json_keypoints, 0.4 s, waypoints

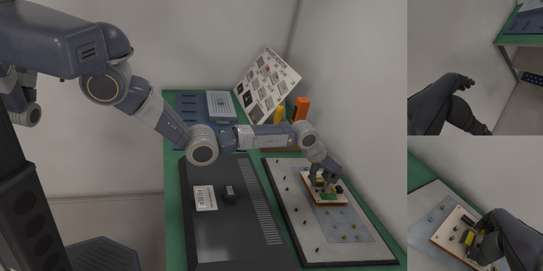R 398 -780 49, -3 -6 -100, 47 -88 4, 19, tips 15 24 124, 16 70 125, 6 45 62, -10 43 56, -22 42 51. L 418 252 202, 0 0 -100, -100 0 0, 96, tips 15 12 123, 21 -106 124, 4 -106 125, -13 -107 122, -28 -104 102. Base. Camera -393 -624 689, 77 27 -57, 38 -92 7
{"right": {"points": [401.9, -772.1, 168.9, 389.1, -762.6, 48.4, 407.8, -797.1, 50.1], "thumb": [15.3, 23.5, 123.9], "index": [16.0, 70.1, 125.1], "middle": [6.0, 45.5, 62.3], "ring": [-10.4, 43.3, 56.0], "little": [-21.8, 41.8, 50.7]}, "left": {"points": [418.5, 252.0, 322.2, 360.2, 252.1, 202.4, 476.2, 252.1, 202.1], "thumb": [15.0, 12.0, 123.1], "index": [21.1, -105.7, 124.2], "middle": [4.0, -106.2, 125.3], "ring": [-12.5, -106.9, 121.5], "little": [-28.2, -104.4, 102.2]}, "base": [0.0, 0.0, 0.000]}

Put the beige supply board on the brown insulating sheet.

{"right": {"points": [401.8, -771.5, 162.3, 392.5, -769.3, 42.1, 403.9, -790.4, 43.2], "thumb": [17.4, 45.6, 117.8], "index": [17.7, 48.6, 118.4], "middle": [6.1, 45.6, 62.3], "ring": [-10.7, 43.6, 55.9], "little": [-21.4, 41.8, 50.6]}, "left": {"points": [418.5, 252.2, 322.1, 360.2, 252.2, 202.2, 476.2, 252.3, 201.9]}, "base": [-0.1, 0.0, 0.000]}
